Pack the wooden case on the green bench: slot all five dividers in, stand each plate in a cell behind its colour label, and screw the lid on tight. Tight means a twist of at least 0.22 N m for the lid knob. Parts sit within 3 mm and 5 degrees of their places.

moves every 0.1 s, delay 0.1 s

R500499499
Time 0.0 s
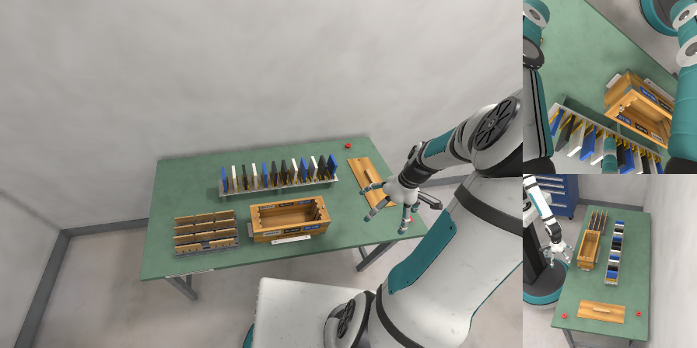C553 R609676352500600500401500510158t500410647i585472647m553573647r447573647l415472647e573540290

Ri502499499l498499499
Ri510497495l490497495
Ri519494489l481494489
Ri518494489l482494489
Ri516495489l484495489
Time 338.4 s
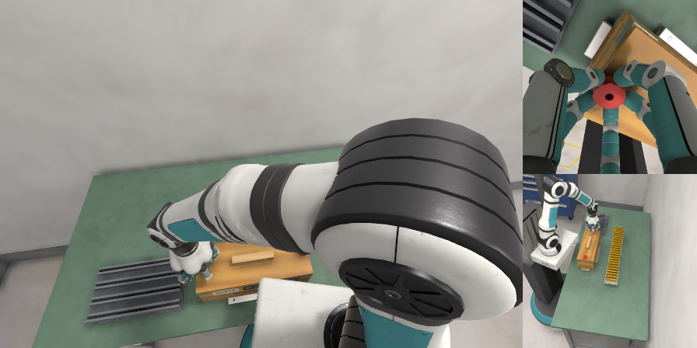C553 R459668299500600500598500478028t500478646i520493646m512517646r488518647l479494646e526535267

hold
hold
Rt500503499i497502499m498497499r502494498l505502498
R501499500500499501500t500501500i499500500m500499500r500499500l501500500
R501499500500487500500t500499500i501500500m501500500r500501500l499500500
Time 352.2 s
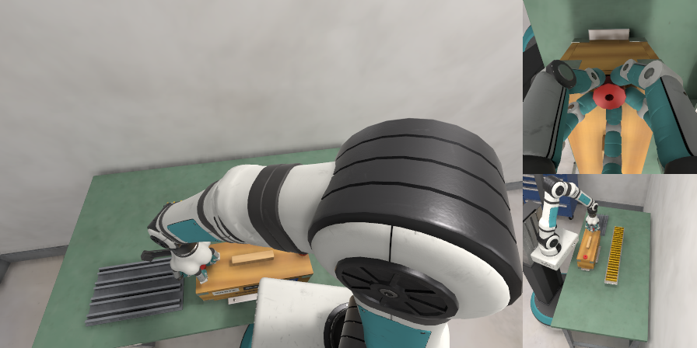C553 R459668299500600500571500571027t500478647i518490646m515515646r491520646l479496646e526535268

R502499500500510500500t501509495r499484494l516495493
R502499500500522500500
R502499499500529500500
R501499499500530501500
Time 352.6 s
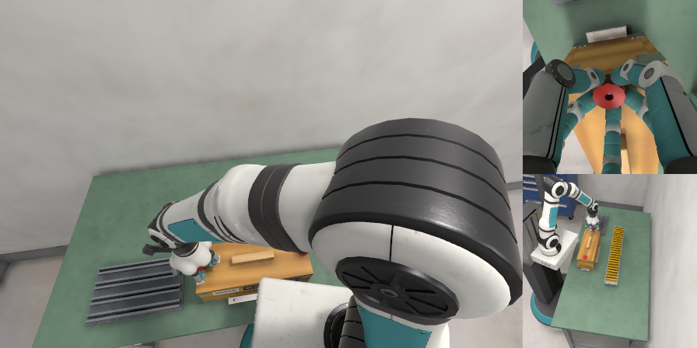C553 R459668299500600500580500560027t500478646i518490646m514515646r491520646l479495646e526535268

R501499499500522501500
R501499499500510500500t501509496i494514495m487495494r497484494
hold
hold
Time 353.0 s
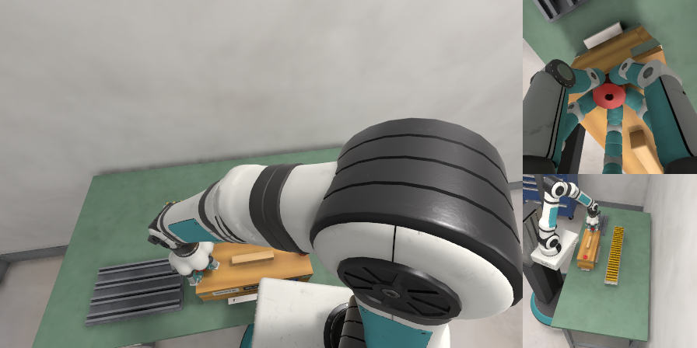C553 R459668299500600500594500534027t500478646i518488646m514515646r493520646l479496646e526535267

Rt501506497i495507496m493496496r500491496l510499496
Rt500501499i499502499m498499499r499497499l503499499
Rt500499500i501500500m500501500r499500500l500499500
R501499500m500501500r499500500l499499500
Rt500499500i501501500r498500500
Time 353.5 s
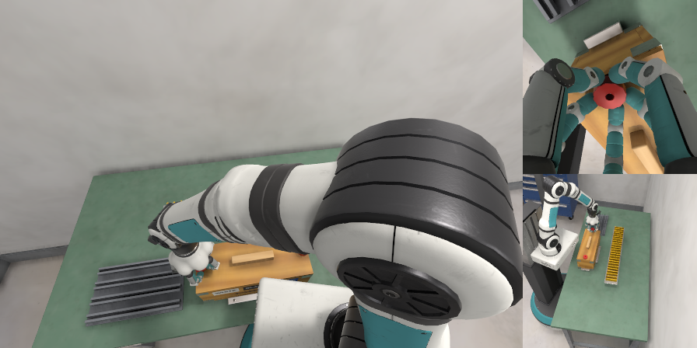C553 R459668299500600500594500533030t500477646i519487646m516516646r493522646l478497646e526535267

Rt500499500i501501500m500501500r498500500l499499500
Rt500496500i504500500m501503500r496502500l497498500
Rt500495500i508501500m502507500r493503500l494495500
Ri508502500r492502500l496495500
Ri505503500m501504500r494501501
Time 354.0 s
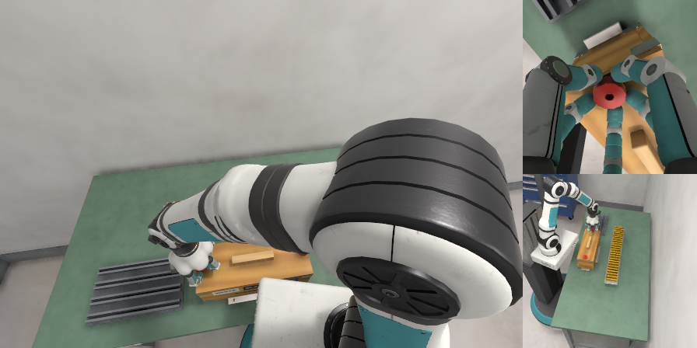C553 R459668299500600500594500533036t500473647i522487646m517519646r489524646l475495646e526535268

Rm500502500r497499501
hold
Rr499499500
Ri500501500
hold
R501497500
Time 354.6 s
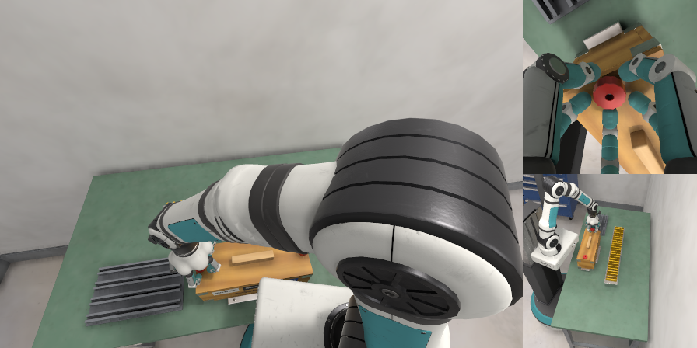C553 R459668299500600500594500533042t500471647i527491646m517523646r483523647l472491647e526535268

R501489500
R502478499
R503465499
R504457498t500497500i503499500m501503500r498502500l498499500
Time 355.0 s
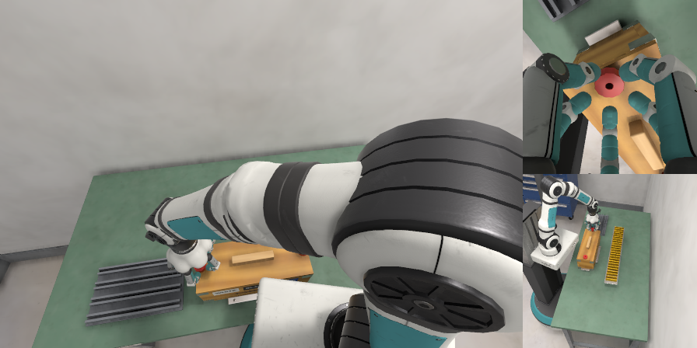C553 R460662299500600500594500533042t500471647i527491646m517523646r483523647l472491647e530534266

R507452497t500494500i506498500m503505500r496505500l494498500
R509454496t500491500i509497500m505508500r495508500l491497500
R508465496t500489500i511497500m507509500r494509500l490496500
R506478497t500489500i511497500m507510500r493509500l489496500
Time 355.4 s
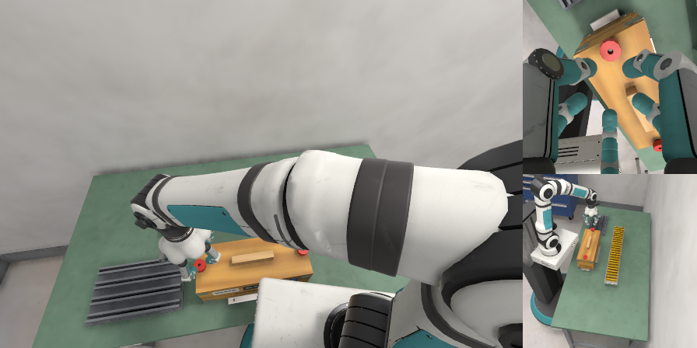C553 R462642298499600500594501533055t500464647i534489646m520529646r479529647l466489647e542531260

R503489499t500492500
Rr497504500
hold
hold
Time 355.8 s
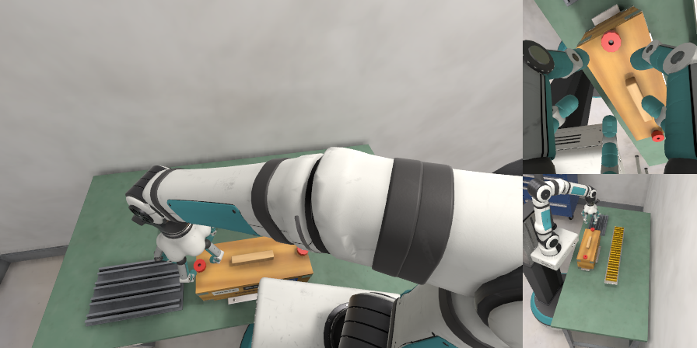C553 R463638297500600500594500533074t500455647i543486646m526537646r473536647l457486647e546530258

hold
hold
hold
hold
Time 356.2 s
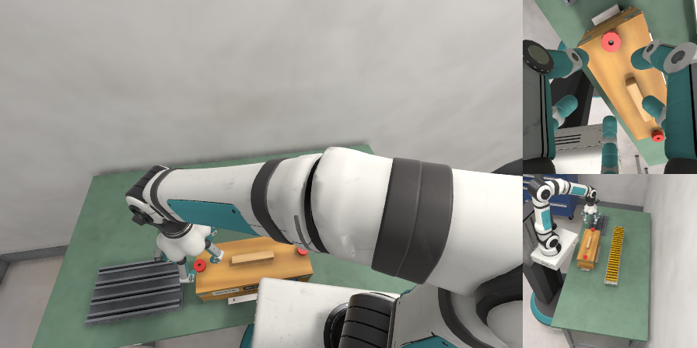C553 R463638297500600500594500533075t500455647i543486646m527537646r473537647l457486647e546530258

hold
hold
hold
hold
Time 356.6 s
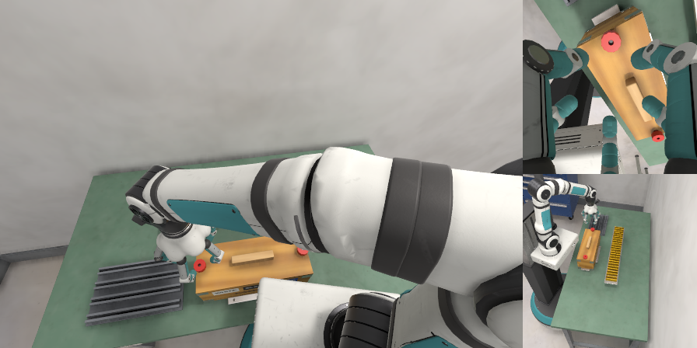C553 R463638297500600500594500533075t500455647i543486646m527537646r473537647l457486647e546530258

done
